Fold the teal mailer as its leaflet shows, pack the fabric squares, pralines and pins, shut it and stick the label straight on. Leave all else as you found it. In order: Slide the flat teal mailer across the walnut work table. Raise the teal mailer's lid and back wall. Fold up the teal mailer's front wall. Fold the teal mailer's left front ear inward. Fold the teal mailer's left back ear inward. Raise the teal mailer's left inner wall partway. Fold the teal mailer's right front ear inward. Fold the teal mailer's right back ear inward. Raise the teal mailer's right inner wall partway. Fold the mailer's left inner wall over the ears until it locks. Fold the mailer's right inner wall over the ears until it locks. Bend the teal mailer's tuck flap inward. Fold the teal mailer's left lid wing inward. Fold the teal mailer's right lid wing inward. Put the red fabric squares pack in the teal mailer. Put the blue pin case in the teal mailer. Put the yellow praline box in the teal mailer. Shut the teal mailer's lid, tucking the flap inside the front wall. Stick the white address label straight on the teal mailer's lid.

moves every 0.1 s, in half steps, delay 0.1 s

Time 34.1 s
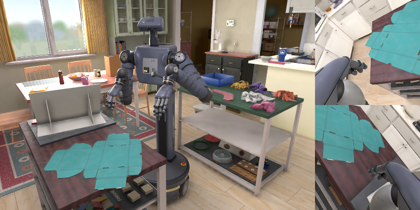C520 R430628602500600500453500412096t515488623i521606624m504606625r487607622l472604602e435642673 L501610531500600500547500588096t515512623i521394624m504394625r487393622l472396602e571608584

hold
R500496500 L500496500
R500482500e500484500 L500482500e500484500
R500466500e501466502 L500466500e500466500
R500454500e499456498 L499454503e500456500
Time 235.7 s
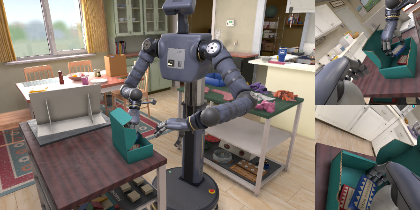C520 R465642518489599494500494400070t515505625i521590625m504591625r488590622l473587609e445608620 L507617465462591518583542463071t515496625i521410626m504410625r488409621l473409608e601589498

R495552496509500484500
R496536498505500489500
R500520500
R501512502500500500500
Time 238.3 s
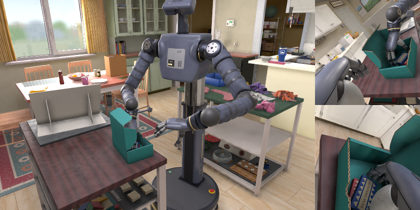C520 R465653517499600499500499400088t515495624i521598625m504598625r487599622l473596606e446609620 L507617465462591518583542463071t515496625i521410626m504410625r488409621l473409608e601589498

R502460503495500511500
R504458502495500511500
R505458504494502509500
R507462532496512498500
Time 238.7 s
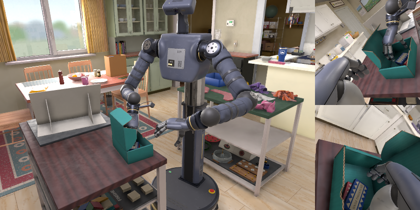C520 R465644517491599495500495400088t515495624i521598625m504598625r487599622l473596606e445609620 L507617465462591518583542463071t515496625i521410626m504410625r488409621l473409608e601589498

R507468568501528483500
R504474592504538473500
R499476602504540471500
R493480601507540471500
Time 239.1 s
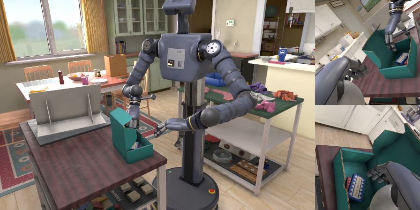C520 R466637530500600495481495402088t515495624i521598625m504598625r487599622l473596606e447611631 L507617465462591518583542463071t515496625i521410626m504410625r488409621l473409608e601589498

R487484595508540473500
R477486595511540473500
R469486598512540475500
R460486599515540476500
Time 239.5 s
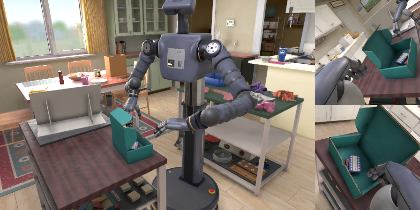C520 R464633552520598497453507412088t515495624i521598625m504598625r487599622l473596606e449609650 L507617465462591518583542463071t515496625i521410626m504410625r488409621l473409608e601589498

R454488596515540476500e487456581
R450488594516540477500
R449486592517538482500
R451486593518536483500
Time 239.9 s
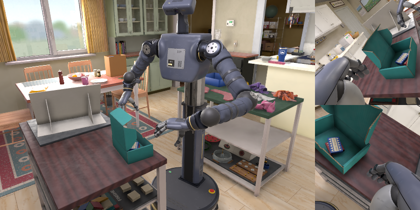C520 R455630573537593499431526432088t515495624i521598625m504598625r487599622l473596606e447600668 L507617465462591518583542463071t515496625i521410626m504410625r488409621l473409608e601589498

R453486594519536485500
R455484595518536491500
R458484595519536492500e528456560
R458484595520536494500
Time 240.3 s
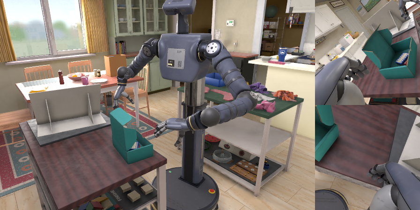C520 R445626594546589499419541458088t515495624i521598625m504598625r487599622l473596606e448587685 L507617465462591518583542463071t515496625i521410626m504410625r488409621l473409608e601589498

R458484595519536497500
R458486595519536499500
R455486595519538499500
R446488592518538502500
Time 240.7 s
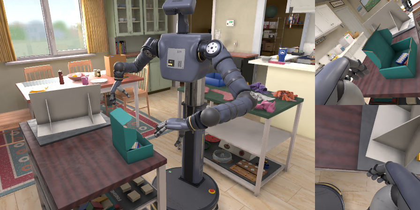C520 R435622614548588498413547487088t515495624i521598625m504598625r487599622l473596606e458582695 L507617465462591518583542463071t515496625i521410626m504410625r488409621l473409608e601589498

R437492586518536505500
R429494577519536507500
R420498568520536508500e484488501
R412502559518536509500e469484497
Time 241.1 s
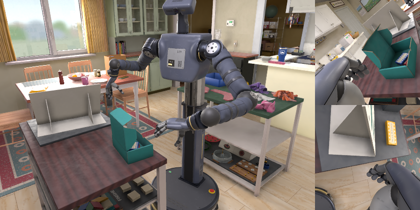C520 R422620633544590496412544519088t515495624i521598625m504598625r487599622l473596606e464580698 L507617465462591518583542463071t515496625i521410626m504410625r488409621l473409608e601589498

R408504550517534511500e461486492
R404508540514532514500e455486487
R403512531516532516500
R403516524514532517500
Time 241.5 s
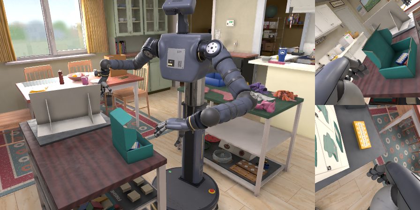C520 R401621644536593496418533546088t515495624i521598625m504598625r487599622l473596606e456577697 L507617465462591518583542463071t515496625i521410626m504410625r488409621l473409608e601589498

R401520518512532518500
R401524511511532519500
R401526506509532521500
R401528504509532521500e439482456
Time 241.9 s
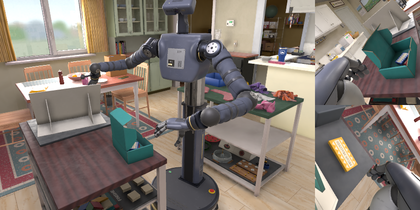C520 R379625648523597498429518568088t515495624i521598625m504598625r487599622l473596606e443574690 L507617465462591518583542463071t515496625i521410626m504410625r488409621l473409608e601589498

R401528504507532522500
R401528504504532524500
R406528503503530522500
R437520499501520516500
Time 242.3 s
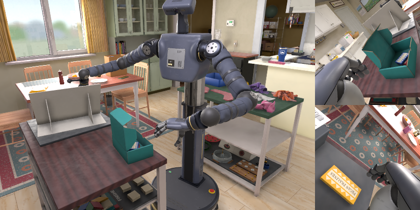C520 R357631650507600500446504584088t515495624i521598625m504598625r487599622l473596606e430573679 L507617465462591517583542463071t515496625i521410626m504410625r488409621l473409608e601589498

hold
hold
R503502498501500502500
hold
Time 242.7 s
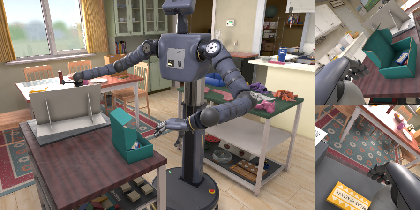C520 R348634650500600500454500589088t515495624i521598625m504598625r487599622l473596606e427576672 L507617465462591518583542463071t515496625i521410626m504410625r488409621l473409608e601589498

R499502498
R499502498t500502500i500497500m500497500r500498500l499497501
R503524501t500505500i500495500m500495500r500496500l499496502
R506554501500498500500i500495500m500495500r500496500
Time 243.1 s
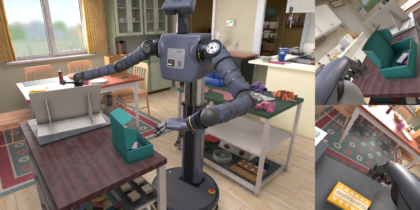C520 R348634649500600500454500589087t515496625i521597625m504598625r487598622l473595607e427577671 L507617465462591518583542463071t515496625i521410626m504410625r488409621l473409608e601589498

R504570502t500504500i500495500m500495500r500496500
R500570500t500504500m500496500r500496500
R500554500i500498500m500499500r500496500
R502534499t500501500i500499500m500498500r500499500
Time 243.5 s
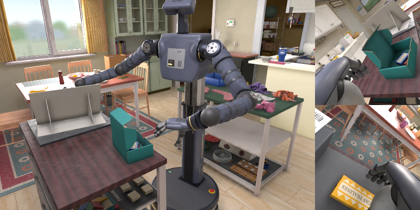C520 R349648650500600500453500588075t515501625i521591625m504592625r487593622l472592608e429583668 L507617465462591518583542463071t515496625i521410626m504410625r488409621l473409608e601589498

R501524502t500502500i500498500r500499500
R501524502t500507500i500495500m500497500
R500516500t500501500i500499500m500499500
Ri500501500
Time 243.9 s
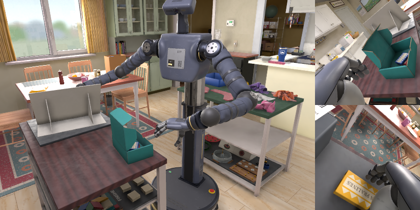C520 R349654650500600500453500588070t515505625i521589625m504590625r487591622l472592608e430586665 L507617465462591518583542463071t515496625i521410626m504410625r488409621l473409608e601589498

Rm500501500
hold
Rt500501500i500498500m500498500r500498500l500498501
Rt500510500i500489500m500489500r500489500l500489501
Rt500511500i500488500m500488500r500488500l500488501
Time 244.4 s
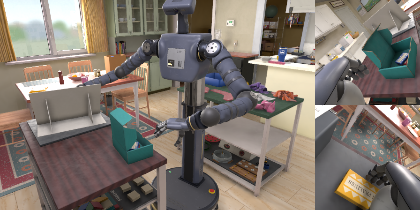C520 R349655650500600501453500588069t515505625i521588625m504589625r487590622l472591609e430586665 L507617465462591518583542463071t515496625i521410626m504410625r488409621l473409608e601589498

Rt500510500i500488500m500488500r500488500l500489500
Rt500510500i500495500m500495500l500497499
Rt500499500i500499500m500501500r500494500l500496500
Rt500505499i500498499m500500499r500499500
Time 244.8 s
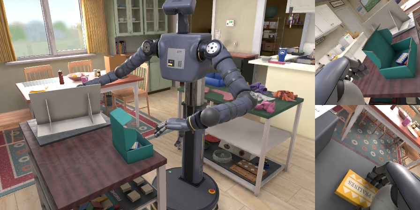C520 R349655650500600500453500588050t515513625i521578626m504578625r487577622l472578609e430586665 L507617465462591518583542463071t515496625i521410626m504410625r488409621l473409608e601589498

Rt500511498i500495499m500498499r500498499
Rt500515498i500494499m500496499
hold
Rt500515498i500491499m500494499l500497500
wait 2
R500484500m500495500
